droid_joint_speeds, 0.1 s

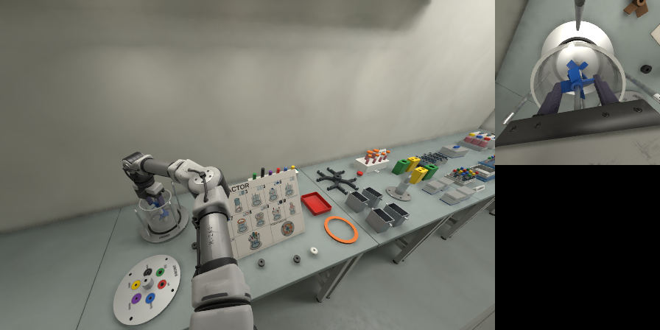R joints 13 97 -103 60 -80 83 84, 876 175 139, 2 -3 -100, -62 -78 1, 59. Torso joints 685. Base. Camera 253 -30 695, 78 -28 -56, -34 -94 0

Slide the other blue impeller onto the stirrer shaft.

[0.01, 0.00, 0.00, 0.01, 0.00, 0.00, 0.00, 0.56, 0.000, 0.000, 0.000, 0.00]
